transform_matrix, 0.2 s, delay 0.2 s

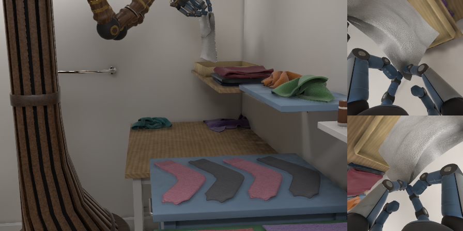R 742 22 1397, 74 -6 -67, 66 -11 74, 2, tips 0 -6 176, 34 0 132, 1 16 181, -34 0 133. L 777 229 1398, 72 -20 -67, -66 11 -74, 3, tips 0 6 176, 34 0 132, 0 -16 181, -34 0 132. Camera 46 -1943 1282, 25 95 -20, 97 -26 -1
right matrix: 0.122 0.662 0.739 0.742 0.992 -0.112 -0.063 0.022 0.041 0.741 -0.671 1.397; gripper: 0.002; thumb: 0.000 -0.006 0.176; index: 0.034 0.000 0.132; middle: 0.001 0.016 0.181; ring: -0.034 0.000 0.133
left matrix: -0.222 -0.661 0.717 0.777 -0.974 0.108 -0.201 0.229 0.055 -0.743 -0.667 1.398; gripper: 0.003; thumb: 0.000 0.006 0.176; index: 0.034 0.000 0.132; middle: 0.000 -0.016 0.181; ring: -0.034 0.000 0.132

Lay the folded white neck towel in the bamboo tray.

right matrix: 0.119 0.660 0.742 0.780 0.992 -0.112 -0.060 0.015 0.043 0.743 -0.668 1.378; gripper: 0.000; thumb: 0.000 0.000 0.173; middle: 0.000 0.002 0.174
left matrix: -0.220 -0.657 0.721 0.815 -0.974 0.108 -0.199 0.222 0.053 -0.746 -0.664 1.379; gripper: 0.000; thumb: 0.000 0.000 0.172; middle: 0.000 -0.002 0.174; ring: -0.033 0.000 0.133
